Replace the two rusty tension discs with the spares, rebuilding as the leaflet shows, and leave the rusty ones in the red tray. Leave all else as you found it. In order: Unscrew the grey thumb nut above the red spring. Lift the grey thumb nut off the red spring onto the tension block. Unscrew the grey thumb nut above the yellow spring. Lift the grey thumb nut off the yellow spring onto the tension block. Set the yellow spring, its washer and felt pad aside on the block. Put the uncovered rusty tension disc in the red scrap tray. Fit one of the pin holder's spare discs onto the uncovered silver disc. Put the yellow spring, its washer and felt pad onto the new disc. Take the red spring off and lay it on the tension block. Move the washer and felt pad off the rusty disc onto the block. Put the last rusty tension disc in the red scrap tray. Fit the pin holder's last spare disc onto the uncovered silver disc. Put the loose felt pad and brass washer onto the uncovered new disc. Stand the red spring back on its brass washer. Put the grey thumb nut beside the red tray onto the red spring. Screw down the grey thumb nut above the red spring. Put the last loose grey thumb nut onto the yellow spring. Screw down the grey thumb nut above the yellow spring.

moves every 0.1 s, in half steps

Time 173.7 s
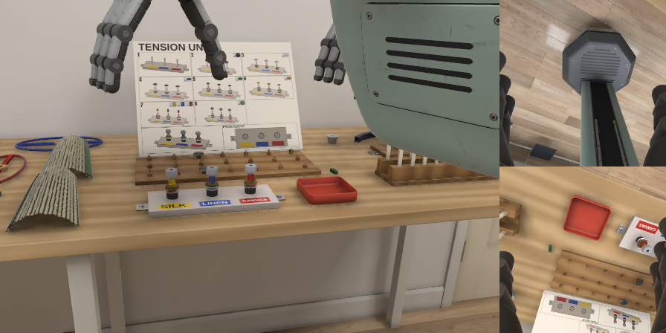C520 R548525450500600500419500442126t500425645i523574647m500574647r477574647e616420439 L474519384500600501581500559126t500576645i523426647m500426647r477426647e428437328

R501498498 L501498498
Rt500503500i500496500m500496500r500496500 L493498490e499496488
R501498498500502500500t500507500i500493500m500493500r500493500e500510509 L484500477e499488469
Rt500510500i500490500m500490500r500490500e502512510 L469498461e498484444
Rt500510500i500490500m500490500r500490500 L457498447e497484421
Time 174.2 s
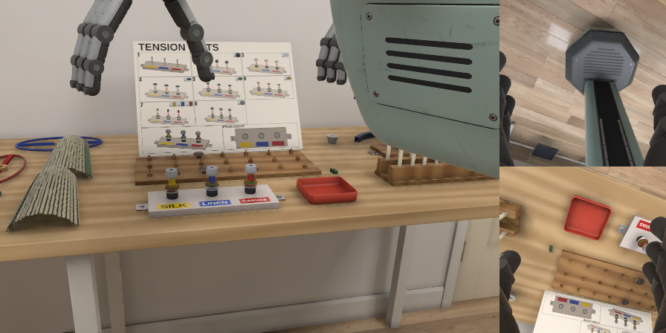C520 R548525450500600500418500442114t500433646i523564647m500564647r477564647e617421440 L469519378500600501581500559126t500576645i523426647m500426647r477426647e428435321

Rt500509499i500490499m500490499r500490499 L452498438e499486411
Rt500507499i500490499m500490499r500490499 L450498437e503490413
Rt500506500i500490500m500490500r500490500 L457498449e505492427
Rt500506500i500489500m500489500r500489500 L470498464e508492451
Rt500508500i500489500m500489500r500489500 L483498479e507492475
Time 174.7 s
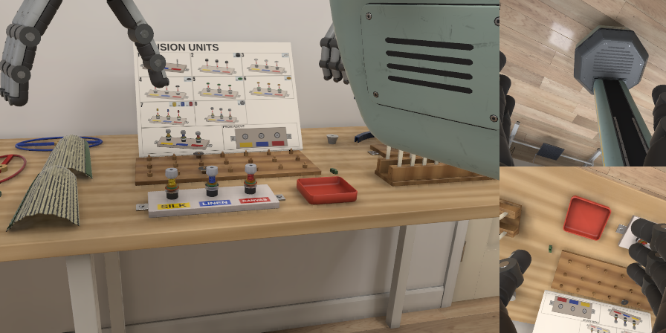C520 R548525449500600500418500442088t500443645i523548647m500548647r477548647e616421441 L458519365501600501581499559126t500576645i523426647m500426647r477426647e428432299

Rt500509500i500488500m500488500r500488500
Rt500509500i500488500m500488500r500488500
Rt500509500i500488500m500488500r500488500
Rt500510500i500488500m500488500r500488500
Rt500510500i500489500m500489500r500489500
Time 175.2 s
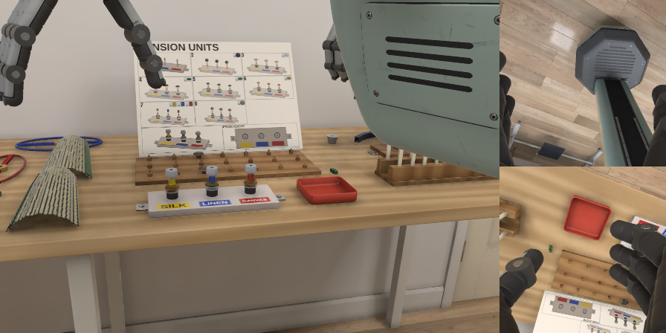C520 R548525450500600500418500442058t500455645i523531647m500531647r477531647e616421441 L458519365500600501581499559126t500576645i523426647m500426647r477426647e429432298

Rt500510500i500495500m500495500r500495500 L502498496
R502498496t500510500i500496500m500496500r500496500
Rt500511500 L504496497
R504498497t500512499i500498500m500498500r500498500
Rt500504499i500497500m500497500r500497500
